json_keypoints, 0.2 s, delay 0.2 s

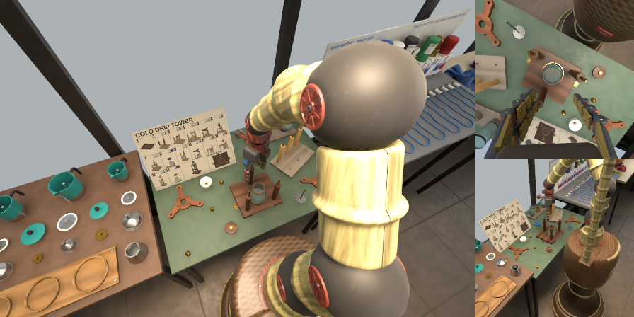R 435 -74 226, 1 0 -100, -49 87 -1, 74. Base. Head -23 55. Camera 39 162 962, 53 -22 -82, -39 -92 0
{"arm": {"points": [433.5, -73.1, 346.1, 457.7, -114.6, 226.5, 411.5, -32.7, 225.7]}, "base": [0.0, 0.0, 0.000], "head": [-0.398, 0.957]}

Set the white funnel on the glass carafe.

{"arm": {"points": [490.2, -8.8, 324.8, 535.9, -15.8, 204.5, 443.2, -0.9, 205.0]}, "base": [-0.1, 0.0, 0.000]}
